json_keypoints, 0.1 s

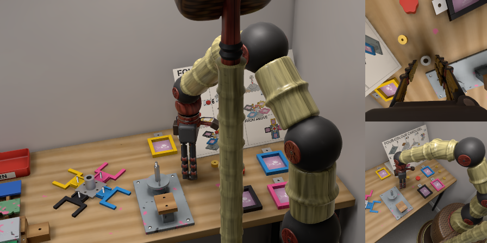R 511 218 40, 0 0 -100, -97 26 0, 51. Camera -799 341 1059, 84 -7 -54, -11 -99 -5
{"arm": {"points": [511.6, 217.2, 160.0, 545.6, 208.3, 39.8, 476.8, 226.7, 40.1]}}

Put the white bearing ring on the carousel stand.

{"arm": {"points": [511.6, 217.4, 156.3, 545.7, 208.6, 36.2, 476.9, 227.1, 36.4]}}
